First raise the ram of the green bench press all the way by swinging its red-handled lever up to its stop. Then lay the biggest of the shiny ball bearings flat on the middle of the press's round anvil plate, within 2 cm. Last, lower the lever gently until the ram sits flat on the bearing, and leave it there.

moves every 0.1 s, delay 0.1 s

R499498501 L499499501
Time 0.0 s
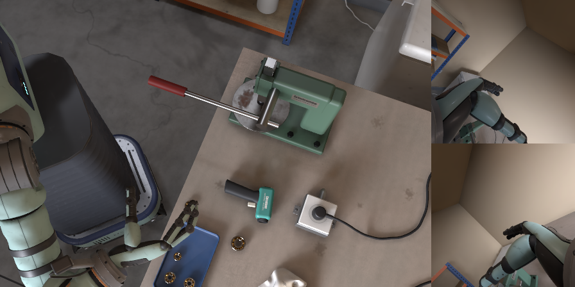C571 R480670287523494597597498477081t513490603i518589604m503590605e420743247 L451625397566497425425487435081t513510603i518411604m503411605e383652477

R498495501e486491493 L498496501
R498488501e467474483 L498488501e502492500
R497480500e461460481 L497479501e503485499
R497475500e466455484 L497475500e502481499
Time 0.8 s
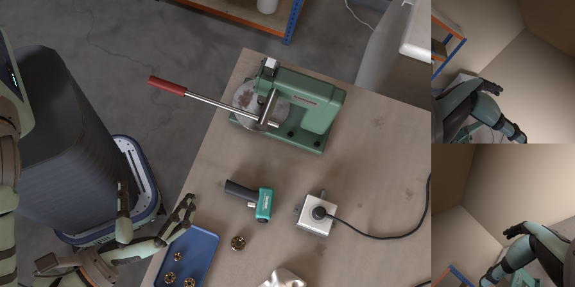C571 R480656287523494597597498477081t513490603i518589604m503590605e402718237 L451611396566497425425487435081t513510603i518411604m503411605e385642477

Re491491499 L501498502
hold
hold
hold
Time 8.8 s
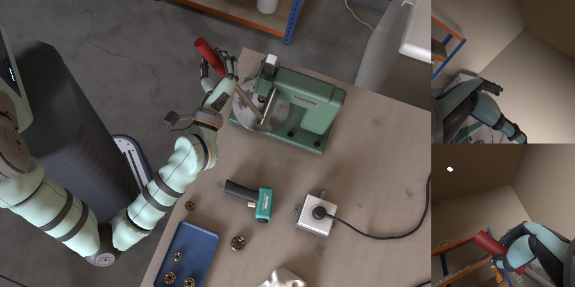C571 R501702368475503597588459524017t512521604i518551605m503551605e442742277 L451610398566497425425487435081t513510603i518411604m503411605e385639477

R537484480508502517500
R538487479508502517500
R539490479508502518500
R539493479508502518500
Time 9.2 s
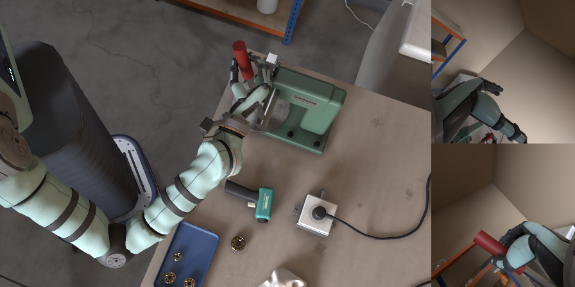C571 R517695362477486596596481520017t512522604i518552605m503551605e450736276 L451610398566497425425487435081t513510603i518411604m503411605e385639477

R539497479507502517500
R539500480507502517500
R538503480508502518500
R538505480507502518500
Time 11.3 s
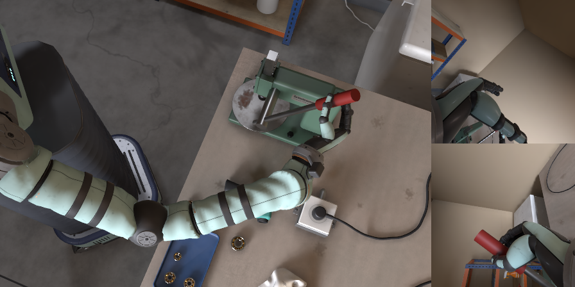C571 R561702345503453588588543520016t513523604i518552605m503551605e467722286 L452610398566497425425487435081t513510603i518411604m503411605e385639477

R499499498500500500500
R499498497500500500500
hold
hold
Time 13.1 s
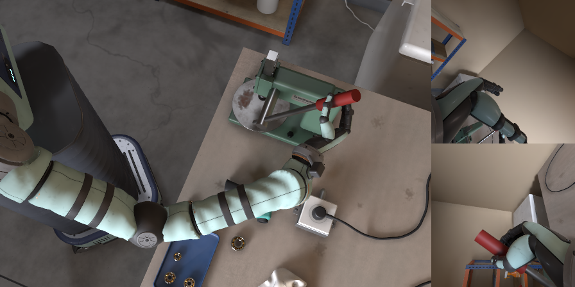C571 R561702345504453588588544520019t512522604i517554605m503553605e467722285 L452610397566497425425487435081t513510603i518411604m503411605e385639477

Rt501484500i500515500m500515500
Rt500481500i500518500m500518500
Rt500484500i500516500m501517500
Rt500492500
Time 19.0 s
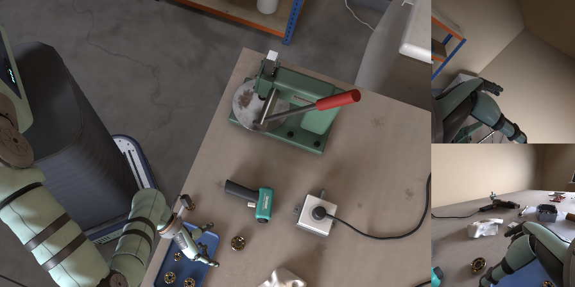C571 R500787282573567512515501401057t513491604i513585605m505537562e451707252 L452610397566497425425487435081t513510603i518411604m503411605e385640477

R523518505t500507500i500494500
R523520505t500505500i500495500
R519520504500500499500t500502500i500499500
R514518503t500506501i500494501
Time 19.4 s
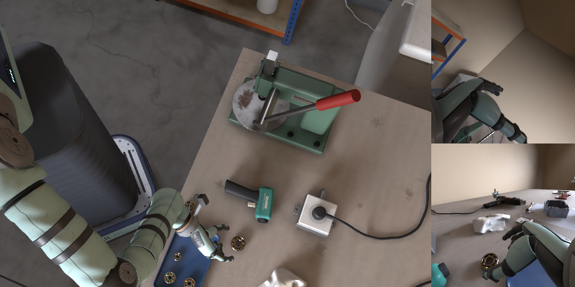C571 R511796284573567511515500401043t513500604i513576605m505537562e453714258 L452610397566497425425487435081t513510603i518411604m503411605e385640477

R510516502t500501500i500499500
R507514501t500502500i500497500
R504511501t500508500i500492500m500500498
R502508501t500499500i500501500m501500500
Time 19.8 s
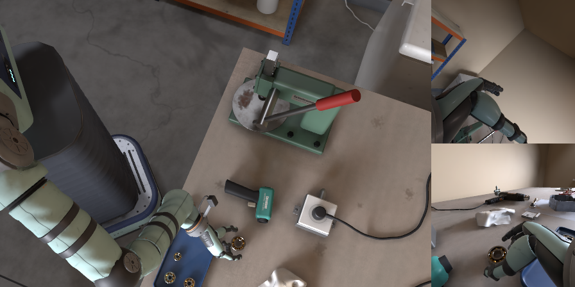C571 R515804285574567511515500401038t513504605i513573606m505537562e454721263 L452610397566497425425487435081t513510603i518411604m503411605e385640477

R500504501t500499500m500500501
Rm500500501
R499499500
hold
Ri500499500
Rt499506500i500494500
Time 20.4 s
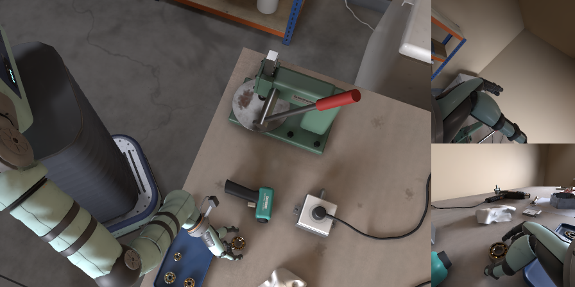C571 R516806286574567511515500401038t514505605i513574606m505536562e453724265 L452610397566497425425487435081t513510603i518411604m503411605e385640477

Rt499511500i500489500
Ri500489500
Rt499509500i500489500
Rt499509500i500488500
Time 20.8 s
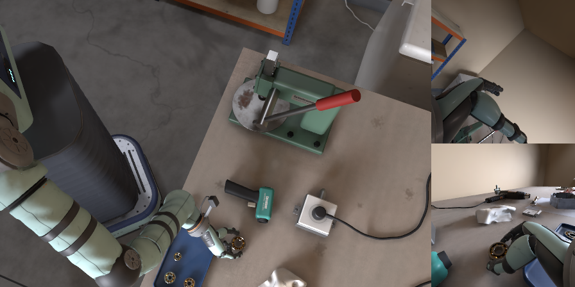C571 R516806286574567511515500401025t514513605i513565606m505536562e453724265 L452610397566497425425487435081t513510603i518411604m503411605e385640477

Rt499503500i500498500
Rt499503499i500494498m500500499
Rt500508498i501489497m500500497
Rt500513497i501484496
Rm500500497
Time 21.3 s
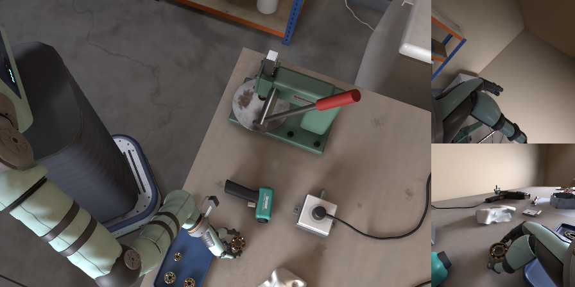C571 R516806285574567511515500401023t514514605i513562605m505537561e453724265 L452610397566497425425487435081t513510603i518411604m503411605e385640477

Rt500516497i501484496m500500497
hold
Rm500500497
hold
R498498500
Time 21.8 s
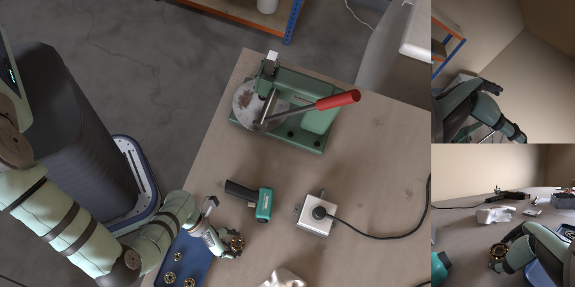C571 R516806285574567511515500401022t513515604i512561605m505537556e453724265 L452610397566497425425487435081t513510603i518411604m503411605e385640477

R499484501500499500500m500500498e505487495
R499467504500497500500t500513498i502485497m500500498
R499460515500495500500t501514497
R500460528500493500500t501515497i503484496m500501499
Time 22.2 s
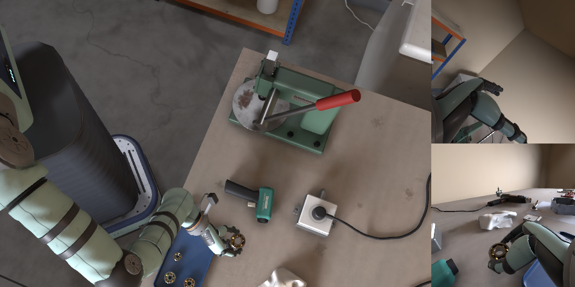C571 R516797287573567513518500402022t513514605i512561605m505537554e455718262 L452610397566497425425487435081t513510603i518411604m503411605e385639477

R500469540500492500500m500501499
R499481549500492500500
R498490554500492500500e515508522
R497495554500492499500e515510526
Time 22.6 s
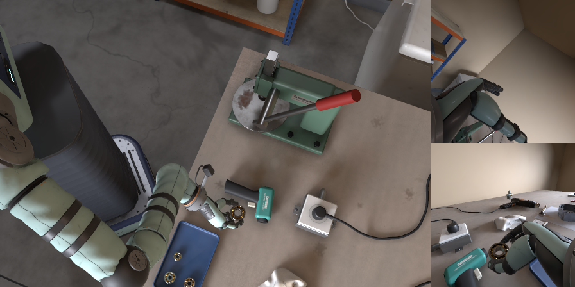C571 R515786305571567521529500404022t513514604i513561605m505538553e459714263 L452610397566497425425487435081t513510603i518411604m503411605e385639477

R497497554500492499500e513512528
R496498553500491500500e511513529
R495499553500491500500e511512531
R496499553501492500500
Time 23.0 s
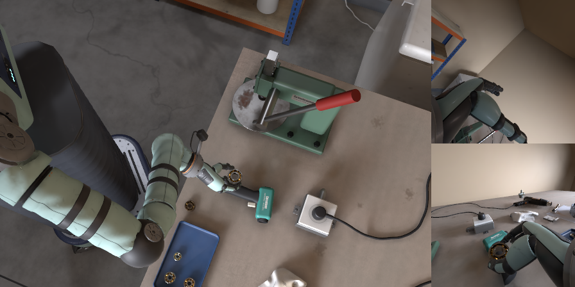C571 R513786329568567530541499409022t513514604i513561605m505538553e464719276 L452610397566497425425487435081t513510603i518411604m503411605e385639477

R497500553501492500500
R499502553500492500500
R503507551500492500500e503512538
R507511548501492500500e500512537
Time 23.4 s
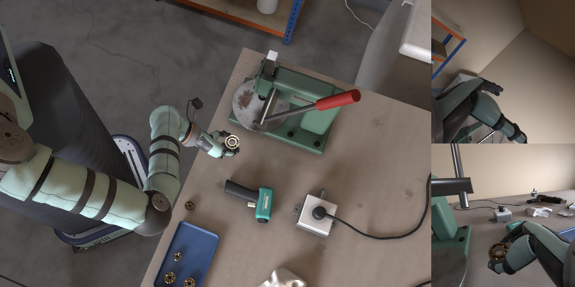C571 R512787353564567538551499414022t513514604i513561605m505538553e467725291 L452610397566497425425487435081t513510603i518411604m503411605e385639477

R511513542501493500500
R515512534500493500500
R516509525500494500500
R516505517501496500500e492510516
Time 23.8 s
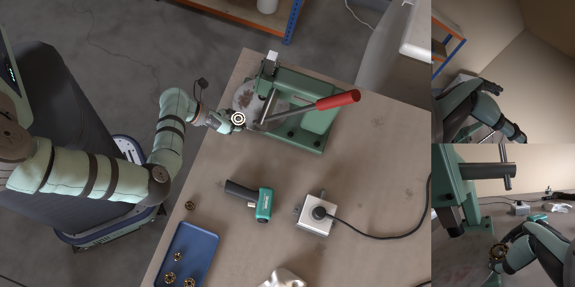C571 R518794372559567544560499420022t513514604i513561605m505538553e466730307 L452610397566497425425487435081t513510603i518411604m503411605e385639477

R511502509501497501500e493508508
hold
Rt501514498i501486497
hold
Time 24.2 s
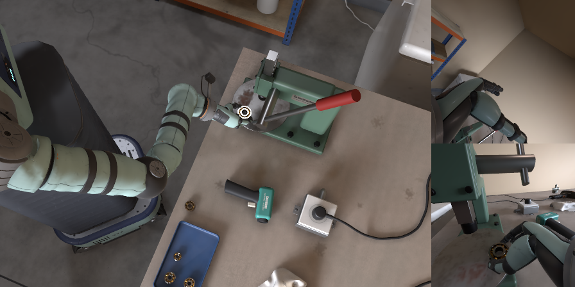C571 R521795376557568546563500422022t513514604i513561605m505538553e463733312 L452610397566497425425487435081t513510603i518411604m503411605e385639477

Rt502516497i502485497
hold
hold
R500498498
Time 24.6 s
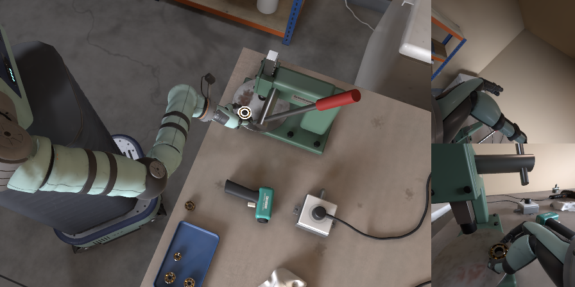C571 R521795376557567547563500422022t514514604i513561606m505538553e463733311 L452610397566497425425487435081t513510603i518411604m503411605e385639477

hold
R499499499
hold
hold
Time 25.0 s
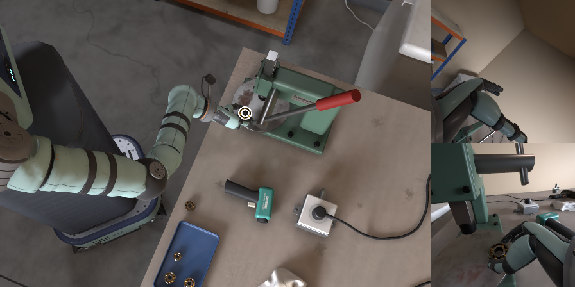C571 R522795375557567547563500422022t514514604i513561606m505538553e463733311 L452610397566497425425487435081t513510603i518411604m503411605e385639477

R507498506e497504509
R515498512500500499500e494507518
R517498513e493506521
R516498512e492506521
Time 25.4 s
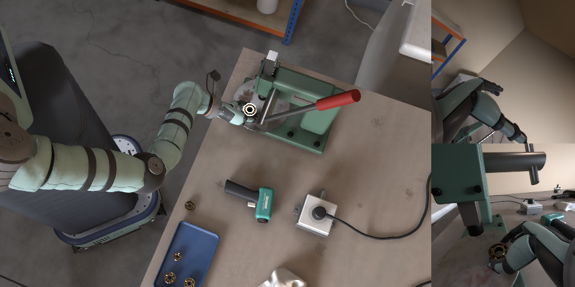C571 R526795379558567547563500422022t514514604i513561606m505538553e462734315 L452610397566497425425487435081t513510603i518411604m503411605e385639477

R514498511e492504522
R512499509e493503522
R508502506e495501520
R505505504e496500517
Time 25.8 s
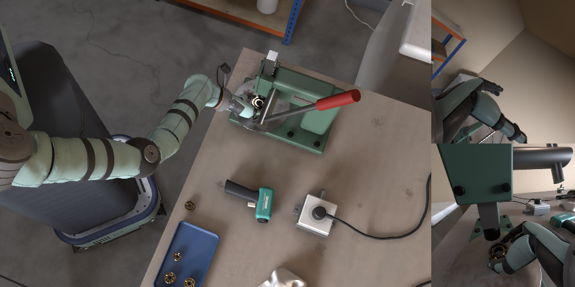C571 R532796384558567546563500422022t514514604i513561606m505538553e458736324 L452610397566497425425487435081t513510603i518411604m503411605e385639477

R502504502e497500513
R500503500e498500508
R499501499e499500504
R499499498500501500500e500500502
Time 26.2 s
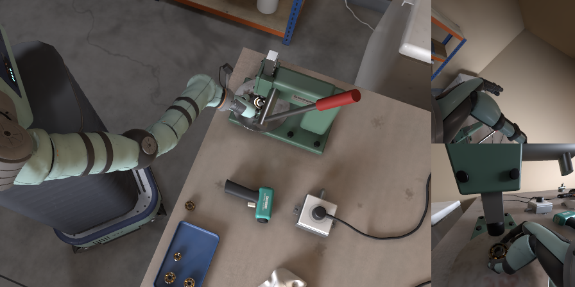C571 R533798385558567547563500422022t514514604i513561606m505538553e457736329 L452610397566497425425487435081t513510603i518411604m503411605e385639477

hold
R499499499
Rt501512498i501488497
Rt500504499i500496499
Rt500499500i500501500
Rt500499500i500501500
Rt500499500i500502500
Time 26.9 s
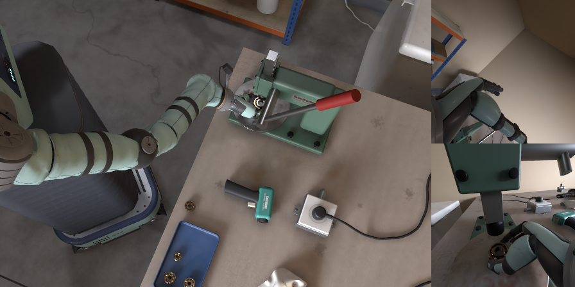C571 R533798385558567546562500422025t514512604i514562605m505538553e457736329 L451610397566497425425487435081t513510603i518411604m503411605e385639477

Rt500498500i500503500
Rt500495500i500508500m500500501
Rt499489500i500515500m500499505
Rt498486499i499517499m500500505
Rt498487499i499514498m500500505
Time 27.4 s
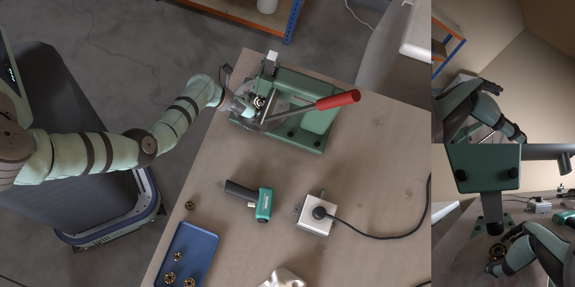C571 R533798385558567546562500422037t514505605i514573606m505537556e457736329 L452610397566497425425487435081t513510603i518411604m503411605e385639477

Rt498491499i499504499m500500505
Rt498495499i500497500
R498498498t498499500i500495501
R491495493t498501500m500500501
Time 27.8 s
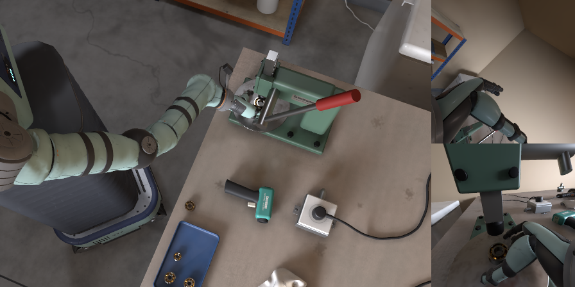C571 R533798384558567546562500422051t513494604i513579605m505537561e457736329 L452610397566497425425487435081t513510603i518411604m503411605e385639477

R483492487t499503501
R475487481t501506501
R470483477t501506501e502503455
R470483477t501505500e501500460
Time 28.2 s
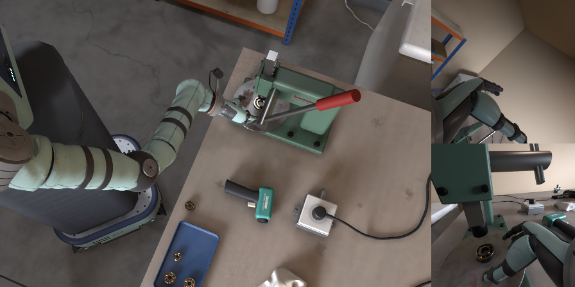C571 R525794378558567546562500422046t512498604i513577605m505537562e457738317 L452610397566497425425487435081t513510603i518411604m503411605e385639477

R473486479e499499467
R477489483
R481491487
R489495492
